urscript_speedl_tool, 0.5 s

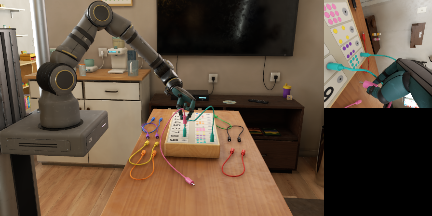R 82 318 1050, -16 79 -59, 96 -1 -26, 0, tips 17 30 103, 13 49 106, 5 38 52. Base. Camera 465, 0 26 97, 100 0 0

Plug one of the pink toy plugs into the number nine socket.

speedl(in_tool([0.036, -0.001, 0.044, 0.01, 0.01, 0.00]), a=5)
rq_move(255)
set_thumb([-0.006, -0.017, 0.014])
set_index([-0.004, 0.012, 0.012])
set_middle([0.000, 0.000, 0.000])
set_base([0.000, 0.000, 0.000])
